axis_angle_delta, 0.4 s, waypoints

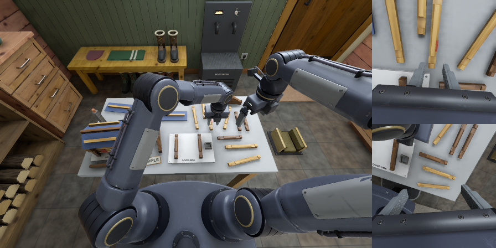R 364 -259 246, 0 0 -100, 43 -90 0, 110. L 472 -156 53, 4 0 -100, 1 -100 0, 35. Base. Camera 43 -3 694, 55 -1 -83, -2 -100 0

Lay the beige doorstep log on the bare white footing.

right position: -0.5 -0.8 0.2; rotation: 0.00 0.01 1.00 17.7
left position: -1.7 0.5 -0.4; rotation: 0.05 0.99 -0.15 2.3
base: 0.0 0.0 0.0
